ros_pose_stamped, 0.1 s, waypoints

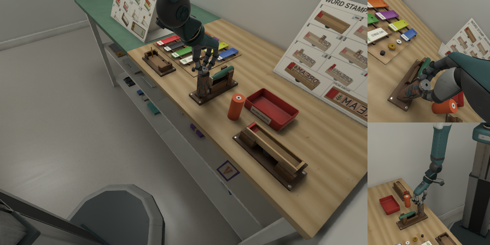R 538 -233 131, 0 0 -100, 89 -46 0, 19, tips 6 30 124, 30 60 125, 13 68 125. Base. Camera 44 -433 502, 55 31 -78, 48 -88 -1
pose: {position: {x: 0.5382, y: -0.2327, z: 0.1314}, orientation: {x: 0.855, y: 0.519, z: 0.000, w: 0.000}}
gripper: {position: 0.0191}
thumb: {thumb_x: 0.0061, thumb_y: 0.0296, thumb_z: 0.1239}
index: {index_x: 0.0298, index_y: 0.0595, index_z: 0.1251}
middle: {middle_x: 0.0126, middle_y: 0.0679, middle_z: 0.1252}
base: {forward: 0.0000, left: 0.0000, turn_left: 0.000}

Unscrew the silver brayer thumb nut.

pose: {position: {x: 0.5385, y: -0.2325, z: 0.1308}, orientation: {x: 0.855, y: 0.519, z: -0.002, w: 0.001}}
gripper: {position: 0.0298}
thumb: {thumb_x: 0.0141, thumb_y: 0.0237, thumb_z: 0.1239}
index: {index_x: 0.0266, index_y: 0.0679, index_z: 0.1252}
middle: {middle_x: 0.0041, middle_y: 0.0696, middle_z: 0.1250}
